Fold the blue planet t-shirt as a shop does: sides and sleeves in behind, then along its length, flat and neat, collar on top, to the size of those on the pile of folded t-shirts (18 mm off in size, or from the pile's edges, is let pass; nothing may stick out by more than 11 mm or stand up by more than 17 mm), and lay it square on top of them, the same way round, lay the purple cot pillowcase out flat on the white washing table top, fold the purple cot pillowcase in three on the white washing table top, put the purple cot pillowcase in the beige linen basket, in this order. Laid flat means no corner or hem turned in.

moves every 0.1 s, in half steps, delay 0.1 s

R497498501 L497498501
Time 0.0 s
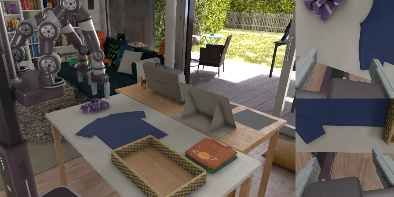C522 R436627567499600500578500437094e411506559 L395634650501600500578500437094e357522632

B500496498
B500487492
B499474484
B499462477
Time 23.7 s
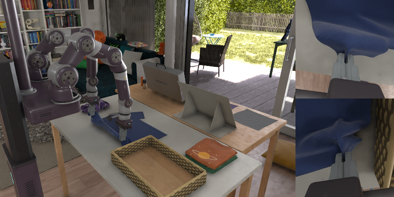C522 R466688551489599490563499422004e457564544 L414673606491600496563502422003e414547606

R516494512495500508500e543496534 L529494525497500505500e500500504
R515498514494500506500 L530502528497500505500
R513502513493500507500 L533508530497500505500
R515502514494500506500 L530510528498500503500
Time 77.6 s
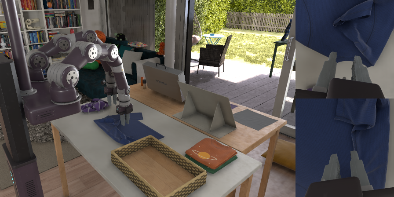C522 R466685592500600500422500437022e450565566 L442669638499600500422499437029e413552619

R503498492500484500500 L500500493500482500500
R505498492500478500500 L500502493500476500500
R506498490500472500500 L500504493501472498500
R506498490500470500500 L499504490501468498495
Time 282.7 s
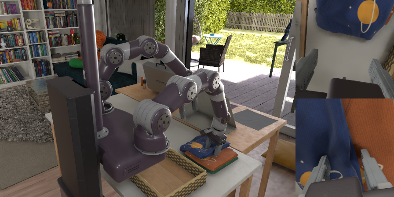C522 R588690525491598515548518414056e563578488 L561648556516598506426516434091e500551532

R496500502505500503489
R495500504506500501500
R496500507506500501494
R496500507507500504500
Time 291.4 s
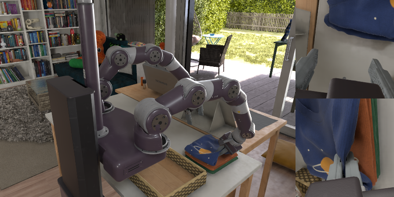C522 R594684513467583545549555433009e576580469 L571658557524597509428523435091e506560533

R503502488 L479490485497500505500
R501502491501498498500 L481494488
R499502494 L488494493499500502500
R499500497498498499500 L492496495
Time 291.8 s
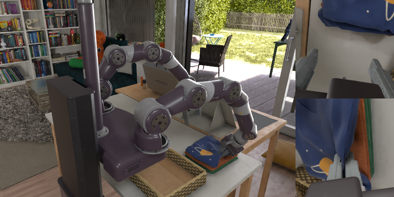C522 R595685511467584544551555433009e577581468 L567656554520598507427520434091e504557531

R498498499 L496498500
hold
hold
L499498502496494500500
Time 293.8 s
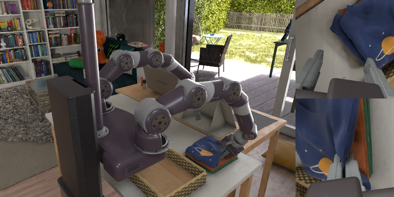C522 R595685510467584543551554433009e577581468 L575657561528593477492479403073e507568545

L508502505480470497497
L508502505482472498500
L508504505482472498500
L510504504482470498500
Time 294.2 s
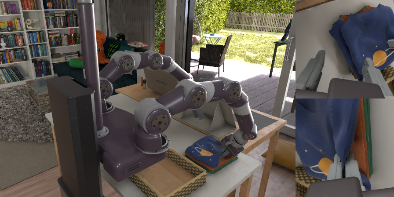C522 R595685510467584543551554433009e577581468 L578658563535589471513465407067e507572548

L510504504482470498495
L508506503480472497500
L508506503480472497497
L506506501482472498500
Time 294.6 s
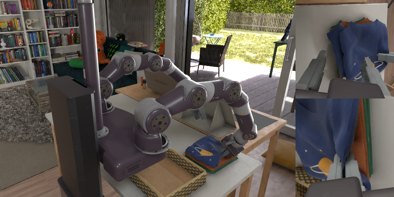C522 R595685510467584543551554433009e577581468 L581660564543584467532452419062e507575551

L506506501482470498497
L506506501482470498500
L506508501482472498497
L507508500482470498500
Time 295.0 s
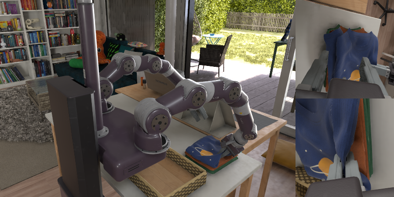C522 R595685510467584543551554433009e577581468 L583661564551579466549441436056e506577552

L507508500480470497497
L506510499480472497500
L506512499483472497500
L509520494482480491500
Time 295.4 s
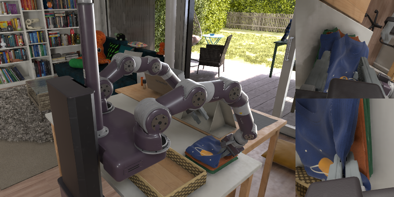C522 R595685510467584543551554433009e577581468 L585664564559573467560432457050e506579552

L514530490485488483496
L517550485488494478500
L518560483490498478500
L515552483493500481500
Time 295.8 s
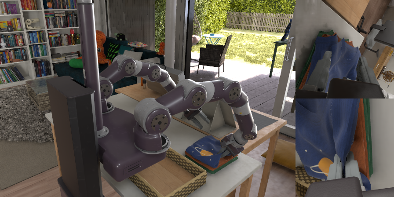C522 R595685510467584543551554433009e577581468 L588671562570563465556422473046e505590553

L510536488495500485500
L503518492496500491500
hold
hold
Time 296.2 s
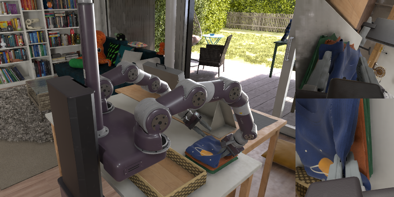C522 R595685510467584543551554433009e577581468 L591680560576553463548415477046e505603552

hold
L498498499
L499498497
L499498497
hold
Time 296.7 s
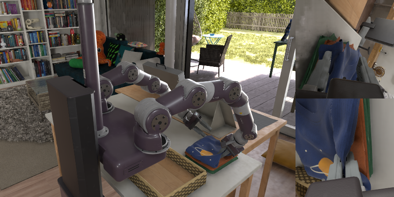C522 R595685510467584543551554433009e577581468 L591680560576553463548415477046e505603552

hold
L499500497
L502504497
L502506497
L503508495
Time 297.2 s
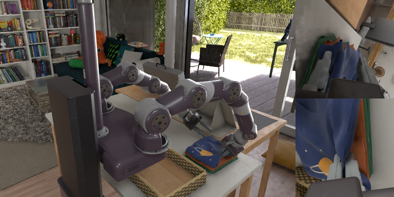C522 R595685510467584543551554433009e577581468 L592681559576553463548415477046e506604552

L505510492
L508508491
L507508488
L508510484
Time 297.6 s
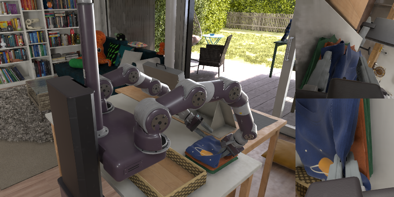C522 R595685510467584543551554433009e577581468 L594683558576553462547415477046e506607551

R500498500502500501500 L507510481
L509510478
L509510478
L508510479
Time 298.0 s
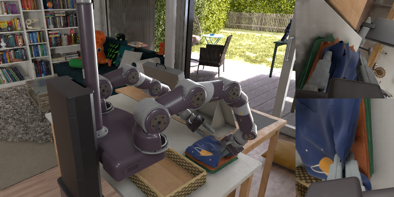C522 R595685511467584543551555434009e577581468 L596683556576553463547415476045e508607549

L504510482
L502510485
hold
hold
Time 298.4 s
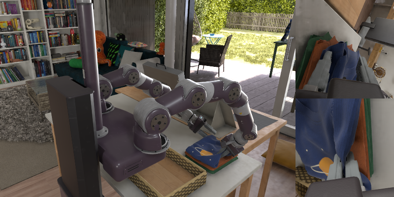C522 R595685510467584543551555434009e577581468 L597683554577553463547415476045e508607548

hold
hold
L494498494
L490486501499500502503
L475472517
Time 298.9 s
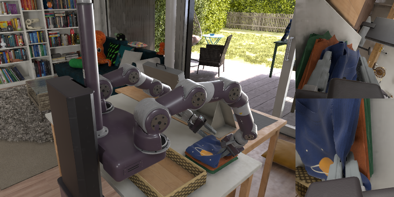C522 R595685510467584543551555434009e577581468 L597682553576553463548415476046e508607548

L456462529499502502507
L454458525501502506500
R496498500 L462454516506504513510
L471448505511506521500
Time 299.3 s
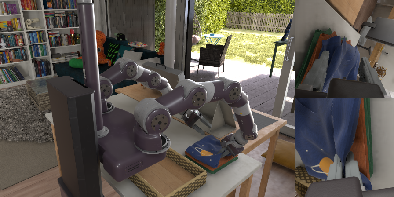C522 R595685510467584543551555434009e577581468 L589675559574556463550417475065e505597551

L478444498514506527510
L481446493516508531500
L479450492516508531506
L481464493517512525500
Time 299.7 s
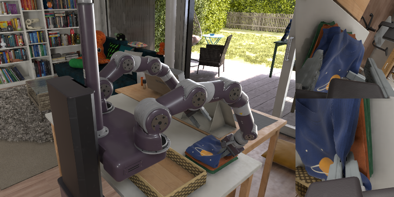C522 R595685510467584543551555434009e577581468 L584664558560573467564432464081e505578549

L484478495519516519500
L484488495519524512500
L486492496518530504500
L486492496516530501500
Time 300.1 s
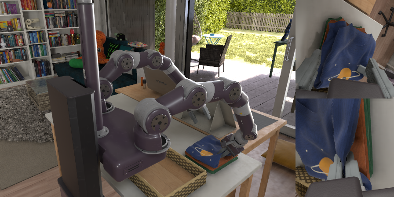C522 R595685510467584543551555434009e577581468 L581660557546584471565446446080e507570546

L486492496516530501503
L486492496516532501500
L486494496516532501500
L486496496518530502500
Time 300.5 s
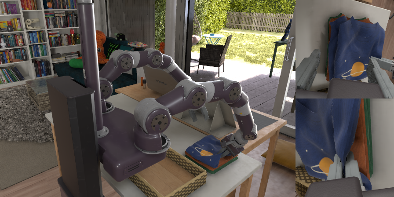C522 R595685510467584543551555434009e577581468 L579658556539588472549454426083e507568545

L486494496519530500500
L488494497517530499500
L488494497516530501503
L488496497516530501500
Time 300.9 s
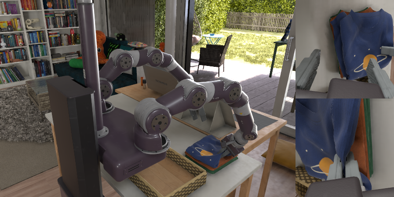C522 R595685510467584543551555434009e577581468 L576658556533591476530465411086e507566543

L488496497516530501500
L488496500516530501500
L488494500517530499500
L489496498517530499500
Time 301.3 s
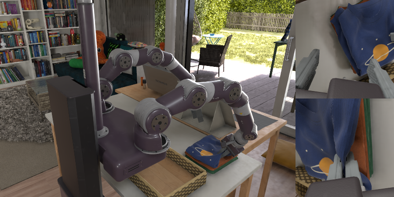C522 R595685510467584543551555434009e577581468 L574657556528594481508478403086e507564541

L489496498516530501503
L488496500516530501500
L488496500519530500500
L490498501519530500500
